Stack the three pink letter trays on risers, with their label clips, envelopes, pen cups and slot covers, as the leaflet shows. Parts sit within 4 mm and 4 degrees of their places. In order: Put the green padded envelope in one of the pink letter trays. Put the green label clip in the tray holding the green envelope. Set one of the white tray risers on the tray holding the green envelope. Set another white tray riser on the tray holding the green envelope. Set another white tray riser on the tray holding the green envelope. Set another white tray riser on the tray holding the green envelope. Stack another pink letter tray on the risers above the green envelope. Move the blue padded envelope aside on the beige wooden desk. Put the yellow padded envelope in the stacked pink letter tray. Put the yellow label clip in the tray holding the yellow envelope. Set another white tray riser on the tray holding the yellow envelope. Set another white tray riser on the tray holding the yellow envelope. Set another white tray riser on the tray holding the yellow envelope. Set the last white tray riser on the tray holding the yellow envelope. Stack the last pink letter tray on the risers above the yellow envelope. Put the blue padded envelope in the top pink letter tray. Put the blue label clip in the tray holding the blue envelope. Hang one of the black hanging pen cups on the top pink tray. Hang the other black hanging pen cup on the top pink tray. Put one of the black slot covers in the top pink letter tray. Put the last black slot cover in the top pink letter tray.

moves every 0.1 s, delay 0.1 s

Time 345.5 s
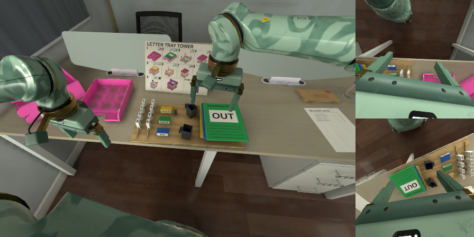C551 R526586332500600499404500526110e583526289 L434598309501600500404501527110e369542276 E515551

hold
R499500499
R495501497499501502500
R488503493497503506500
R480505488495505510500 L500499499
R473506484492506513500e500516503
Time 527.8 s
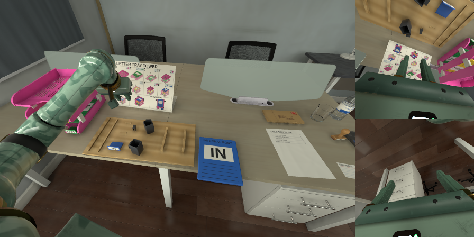C544 R587675232514590540406500534110e534598160 L443594376497587549400499496030e397582306 E520544

B497449506
B497451506
B497454506
B497456505
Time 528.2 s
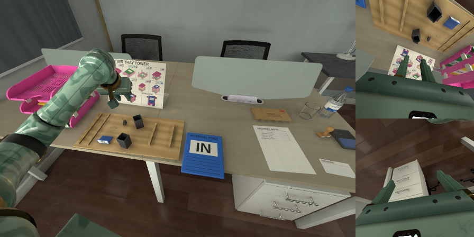C544 R587675232514590540406500534110e534598159 L443595376497587549400499496030e397582305 E520544

B497459505
B497463505
B498466504
B498468503
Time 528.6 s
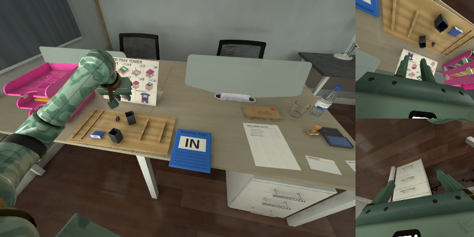C544 R587675232514590540406500534110e535598159 L443595376497587549400499496030e398582305 E520544

B498472503
B498476503
B499480503
B499484502
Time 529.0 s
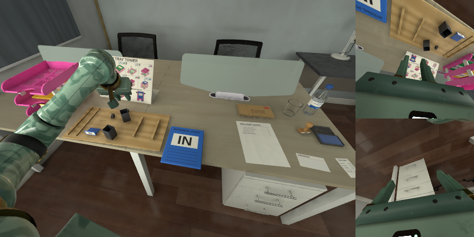C544 R587675232514590540406500534110e535598159 L443595376497587549400499496030e399582305 E520544

B499488501
B499492501
B500496501
hold
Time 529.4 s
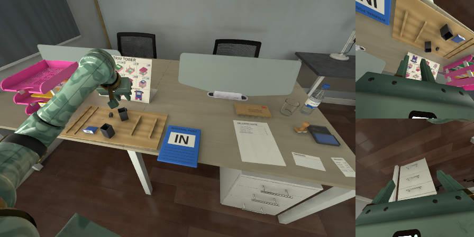C544 R587675232514591540406500534110e536598158 L443595376497587549400499496030e400582304 E520544

hold
hold
hold
L506505495503503504500
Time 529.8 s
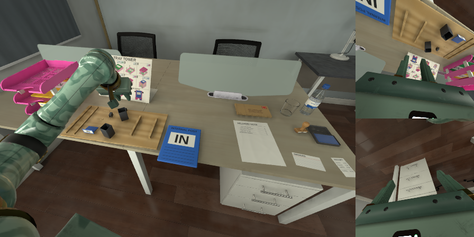C544 R587675232515591540406500534110e537598158 L443595376497587549400499496030e400582304 E520544

L511510491506506508500
L515514488508509511500
L517516487509510513500
L517517487509510513500
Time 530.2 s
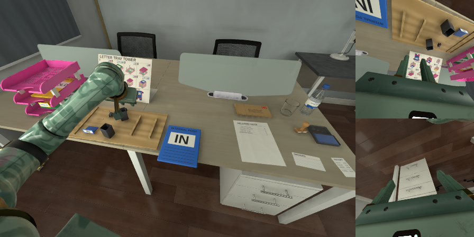C544 R587675232515591540406500534110e537598158 L448599372491582557401486506030e400585301 E520544

L517517487509510513500
L517517486509510513500
L518518486509510513500
L518518486509510513500
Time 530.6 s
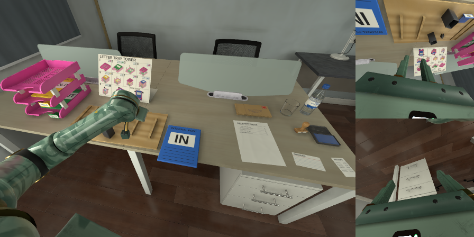C544 R587675232515591540406500534110e537598158 L456607366485570570408465516030e402591297 E520544

L518518487509510513500
L518519486509510513500
L517519486509509513500e504506497
L518519486509509513500
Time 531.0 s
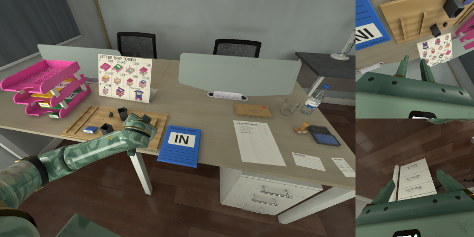C544 R587675232515591540406500534110e537598158 L463614361484558579419447523030e403595294 E520544

L518519487509510513500
L518520486509510513500
L518520486509510513500
L519520486509510512500
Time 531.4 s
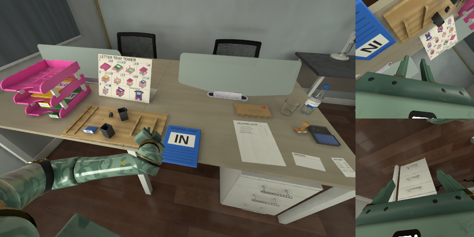C544 R587675232515591540406500534110e537598158 L471623355485543589435428524030e407598293 E520544

L519521486509510513500e511506501
L519521485509510513500e512506501
L518522485509510513500e513507500
L519522486509510513500e515508499
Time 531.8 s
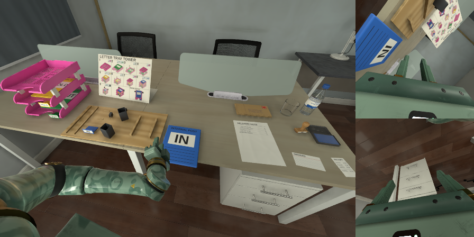C544 R587675232515591540406500534110e537598158 L481633348493526596457412521030e412602293 E520544

L520523486509510513500e517508499
L519523485509510513500e518508499
L519524485509510513500
L519524485509510513500
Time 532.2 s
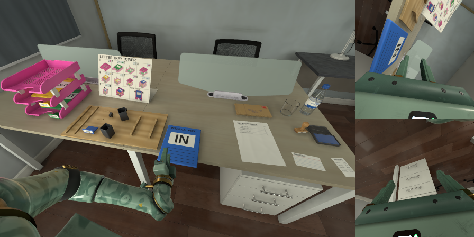C544 R587675232515591540406500534110e537598158 L489643341504511599479403512030e419605292 E520544

L519523485508509513500
L517521486507508511500
L513517489505507509500
L507510494503504505500
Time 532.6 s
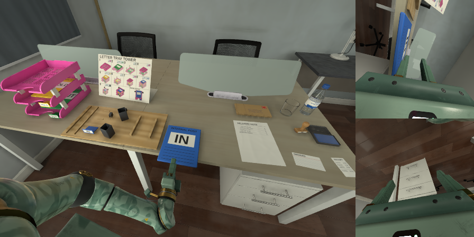C544 R587675232515591540406500534110e537598158 L497651336515501599496400502030e428610290 E520544

hold
hold
hold
hold
hold
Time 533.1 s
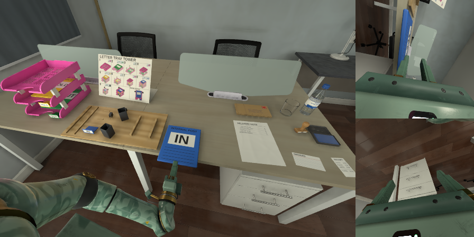C544 R587675232515591540406500534110e537598158 L499654334518500598500400500030e430610289 E520544

L501499500e494505488
L501499500500501500500e490510477
L500500499e490511473
L501499499e493510473
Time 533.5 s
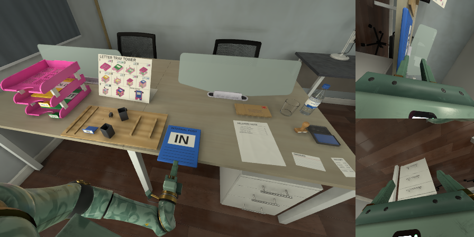C544 R587675232515590540406500534110e537598158 L499654334518500598500400500030e428612285 E520544

Le495510472
Le497509471
L501499499e499508470
L501498500501501500500e502507470
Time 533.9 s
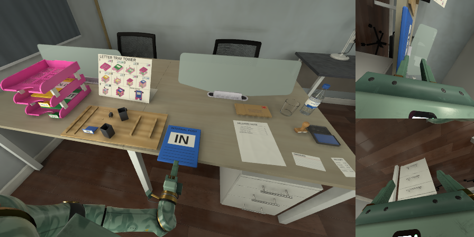C544 R587675232515590540406500534110e537598158 L499654334518500598500400500030e426617272 E520544

Le503506474
hold
hold
hold
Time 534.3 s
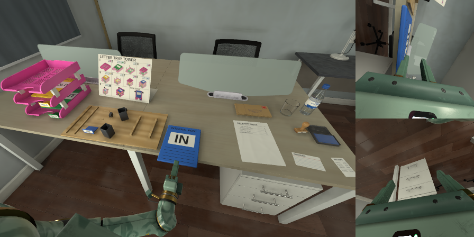C544 R587675232515590540406500534110e537598158 L499654334519500598500400500030e426619262 E520544

L498511502
L497522505500499500500
L498525507
L499523509
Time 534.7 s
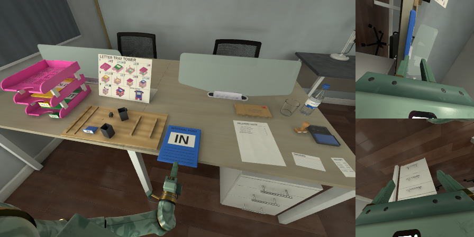C544 R587675232515590540406500534110e537598158 L498660336518500598500400499030e429619263 E520544

L500514511
L502505514
L503501515
L502499514
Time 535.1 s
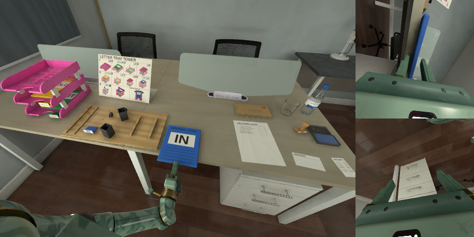C544 R587675232515590540406500534110e537598158 L499665341518499598500400499030e435620266 E520544

L501499509
hold
hold
L500500499
hold
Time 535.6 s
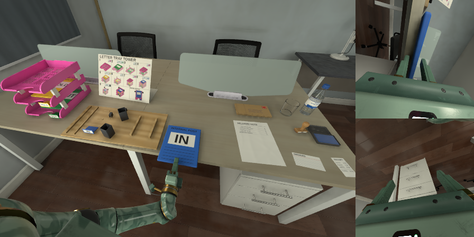C544 R587675232515590540406500534110e537598158 L499665344518500598500400500030e436619268 E520544

hold
L500500500500500500479
hold
hold
hold
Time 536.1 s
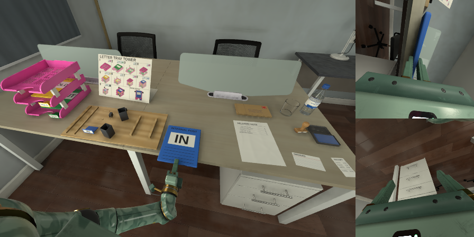C544 R587675232515590540406500534110e537598158 L499665344518500598500400500011e436619268 E520544

L500492498
L500478496500500500497
L499465496
L500455497
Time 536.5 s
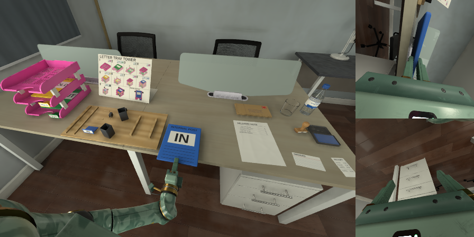C544 R587675232515590540406500534110e537598158 L499659343518500598500400500010e433619267 E520544

L501450499
L501448499e481495502
L501448500e485495504
L501447500e488496503
